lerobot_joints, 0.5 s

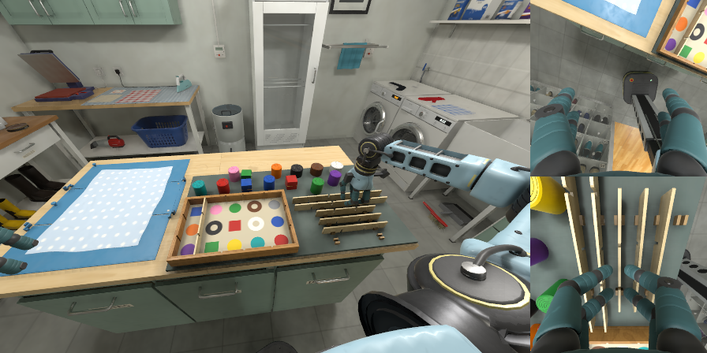R joints 60 97 -70 103 -88 79 26, 373 -505 99, 0 1 -100, -94 34 0, 14, tips 19 -15 130, 19 15 131, -19 15 131, -19 -15 131. L joints 134 67 -103 112 -63 109 -43, 383 285 339, 0 0 -100, 0 -100 0, 112, tips 19 66 131, 19 -66 131, -19 -66 131, -19 66 131. Torso joints 735. Base. Head -26 41. Camera 128 -39 583, 67 -33 -66, -45 -90 0
{"right_j1.pos": 59.7, "right_j2.pos": 96.6, "right_j3.pos": -69.7, "right_j4.pos": 102.6, "right_j5.pos": -88.4, "right_j6.pos": 79.5, "right_j7.pos": 26.0, "right_grip.pos": 13, "right_thumb_x.pos": 18.6, "right_thumb_y.pos": -15.1, "right_thumb_z.pos": 130.4, "right_index_x.pos": 18.6, "right_index_y.pos": 15.3, "right_index_z.pos": 130.7, "right_middle_x.pos": -18.6, "right_middle_y.pos": 15.2, "right_middle_z.pos": 130.9, "right_ring_x.pos": -18.6, "right_ring_y.pos": -14.9, "right_ring_z.pos": 130.7, "left_j1.pos": 134.1, "left_j2.pos": 67.0, "left_j3.pos": -103.5, "left_j4.pos": 111.9, "left_j5.pos": -63.5, "left_j6.pos": 108.7, "left_j7.pos": -42.6, "left_grip.pos": 100, "left_thumb_x.pos": 18.6, "left_thumb_y.pos": 66.1, "left_thumb_z.pos": 131.0, "left_index_x.pos": 18.6, "left_index_y.pos": -66.1, "left_index_z.pos": 131.1, "left_middle_x.pos": -18.6, "left_middle_y.pos": -66.1, "left_middle_z.pos": 131.1, "left_ring_x.pos": -18.6, "left_ring_y.pos": 66.1, "left_ring_z.pos": 131.0, "t1.pos": 734.5, "forward.pos": 0.0, "left.pos": 0.0, "turn_left.pos": 0.0, "pan.pos": -26.5, "tilt.pos": 41.2}

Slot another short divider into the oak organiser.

{"right_j1.pos": 59.2, "right_j2.pos": 97.1, "right_j3.pos": -70.0, "right_j4.pos": 102.8, "right_j5.pos": -89.0, "right_j6.pos": 78.5, "right_j7.pos": 26.3, "right_grip.pos": 13, "right_thumb_x.pos": 18.6, "right_thumb_y.pos": -15.3, "right_thumb_z.pos": 130.3, "right_index_x.pos": 18.6, "right_index_y.pos": 15.2, "right_index_z.pos": 130.7, "right_middle_x.pos": -18.6, "right_middle_y.pos": 15.3, "right_middle_z.pos": 130.8, "right_ring_x.pos": -18.6, "right_ring_y.pos": -15.2, "right_ring_z.pos": 130.5, "left_j1.pos": 134.1, "left_j2.pos": 67.0, "left_j3.pos": -103.5, "left_j4.pos": 111.9, "left_j5.pos": -63.5, "left_j6.pos": 108.7, "left_j7.pos": -42.6, "left_grip.pos": 100, "left_thumb_x.pos": 18.6, "left_thumb_y.pos": 66.1, "left_thumb_z.pos": 131.0, "left_index_x.pos": 18.6, "left_index_y.pos": -66.1, "left_index_z.pos": 131.1, "left_middle_x.pos": -18.6, "left_middle_y.pos": -66.1, "left_middle_z.pos": 131.1, "left_ring_x.pos": -18.6, "left_ring_y.pos": 66.1, "left_ring_z.pos": 131.0, "t1.pos": 734.5, "forward.pos": 0.0, "left.pos": -0.1, "turn_left.pos": 0.0, "pan.pos": -26.5, "tilt.pos": 41.2}
